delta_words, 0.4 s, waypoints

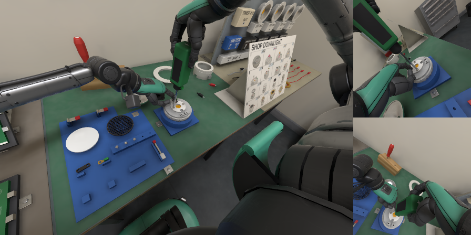R 37 153 328, -3 100 0, -46 -1 89, 35, tips 4 20 123, 24 66 125, 8 72 126, -10 43 56, -22 42 51. L -16 345 330, 16 98 11, -81 20 -56, 0, tips 33 -78 95, 29 -110 121, 5 -40 64, -10 -37 59, -22 -38 55. Base. Head -35 39. Camera 1185, 11 77 63, 99 -14 0

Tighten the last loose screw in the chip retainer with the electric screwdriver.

R away 2 tipnear 1 ccw 7 close 14t523532491i498488497m498482494r500500500l500500501 L left 1 down 5 tipleft 1t499499500i499508503m500500500r500500500l501500501 B500500500
